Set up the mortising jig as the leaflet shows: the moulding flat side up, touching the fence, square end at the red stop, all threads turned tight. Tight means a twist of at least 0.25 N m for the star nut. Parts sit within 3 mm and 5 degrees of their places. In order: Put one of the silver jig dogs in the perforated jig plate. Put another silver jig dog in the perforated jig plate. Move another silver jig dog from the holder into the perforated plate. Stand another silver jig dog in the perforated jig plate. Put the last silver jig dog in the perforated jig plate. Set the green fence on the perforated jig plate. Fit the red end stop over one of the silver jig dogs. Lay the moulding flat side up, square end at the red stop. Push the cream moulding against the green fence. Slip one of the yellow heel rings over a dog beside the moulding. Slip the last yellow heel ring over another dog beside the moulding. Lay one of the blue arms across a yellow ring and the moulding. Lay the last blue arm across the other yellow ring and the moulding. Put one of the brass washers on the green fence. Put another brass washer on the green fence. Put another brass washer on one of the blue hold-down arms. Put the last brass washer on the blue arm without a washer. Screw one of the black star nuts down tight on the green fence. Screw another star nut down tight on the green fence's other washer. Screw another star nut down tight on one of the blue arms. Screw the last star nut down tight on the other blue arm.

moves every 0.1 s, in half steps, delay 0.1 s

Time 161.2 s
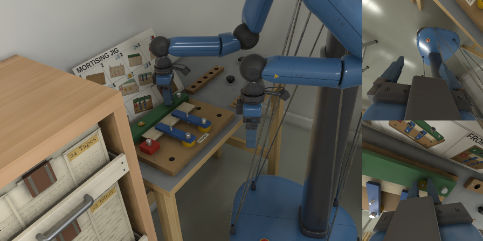C536 R469685538500600500514500599024e547632554 L537672458500600500523500597094e615609441

R500508500500500500512
R500504500
R500502500
hold
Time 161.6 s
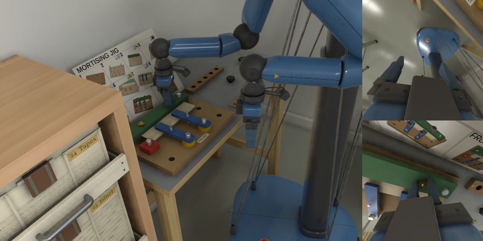C536 R469687538500600500514500599032e547632554 L537672458500600500523500597094e615609441

hold
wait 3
R500482500
R502468499500500500504
R507466503500498500500
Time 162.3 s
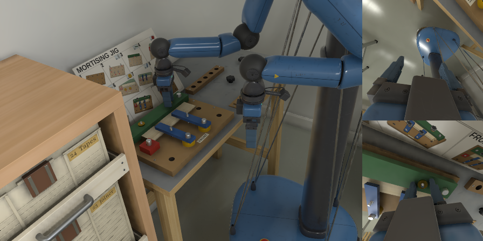C536 R469686538500600500514500599036e547632554 L537672458500600500523500597094e615609441

R516472506500494500500
R539478515500486500500
R567486524500480500500
R593494534500474500500
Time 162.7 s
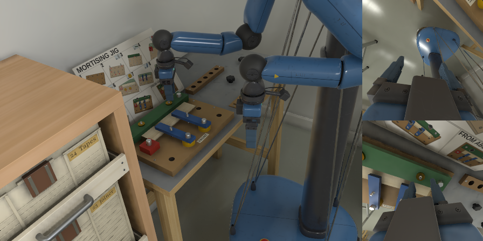C536 R473679539500600500508500600040e550633555 L537672458500600500522500597094e615609441

R607502541500472500500
R616508542499472498500
R616514542501472497500
R616520542502470499500
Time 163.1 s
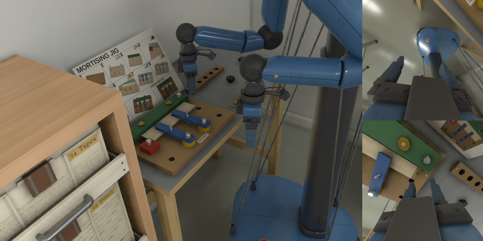C536 R495679548500600499488501599040e573637560 L537672458500600500523500597094e615609441

R616522542500470500500
R616524542500472500500
R616526542502472499500
R616526542502470499500
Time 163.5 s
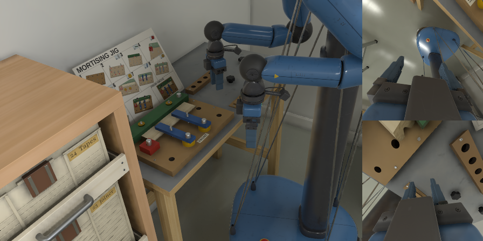C536 R521684557500600499466500594040e600633562 L537672458500600500522500597094e615609441

R610526541500470500500
R597526536500474500500
R577522528502476499500
R548518518502484499500
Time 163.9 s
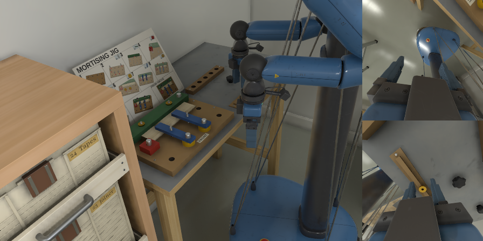C536 R545689566500600499447501585040e623623552 L537672459500600500522500597094e615609441

R523516509502492499500
R508508504
R502502503500498500500
hold
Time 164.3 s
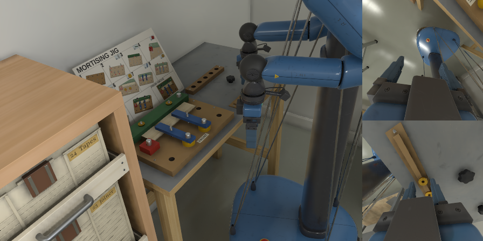C536 R552693568500600500440500580040e626620544 L537672458500600500523500597094e615609441

hold
R501510497
R500520500
R500522500
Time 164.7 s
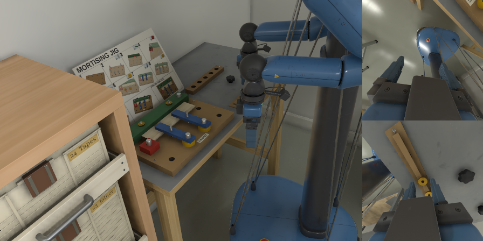C536 R552694568500600500440500580040e626620544 L537672458500600500523500597094e615609441

R498516501
R500508500
R500502500
hold
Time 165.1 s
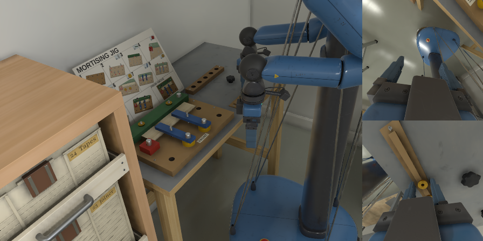C536 R552697568500600500440500580040e626620544 L537672458500600500522500597094e615609441

R500500500500500500475
hold
hold
hold
hold
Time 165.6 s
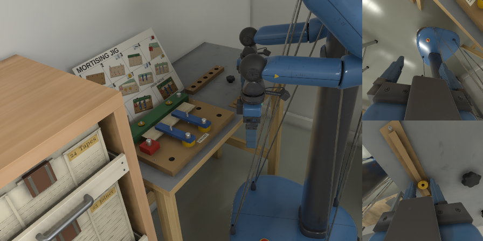C536 R552697568500600500440500580032e626620544 L537672458500600500523500597094e615609441

R500500500
hold
hold
R500494500
R499486498
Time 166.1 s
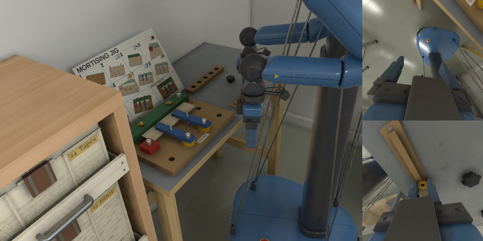C536 R552697568500600500440500580024e626620544 L537672458500600500523500597094e615609441

R495480496500502500500
R489478491500504500500
R470476474500510500500
R451474456500516500500
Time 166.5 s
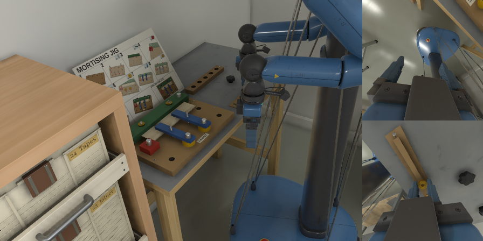C536 R550693566500600500442500581024e626620547 L537672458500600500523500597094e615609441

R431474438500520500500
R419474427498522501500
R416474422497524499500
R414472420499524498500
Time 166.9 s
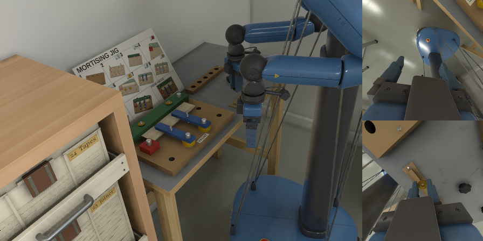C536 R535687553500600500455499589024e616627567 L537672459500600500522500597094e615609441

R413472419500524500500
R414474420500524500500
R413478421498522501500
R414480423498522501500
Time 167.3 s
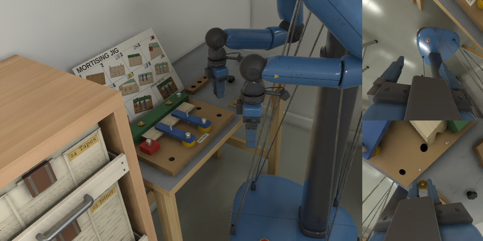C536 R516682535500600501472499596024e591635567 L537672458500600500523500597094e615609441

R414482423498522501500
R413484421500522500500
R414488420500524500500
R416494422498524501500
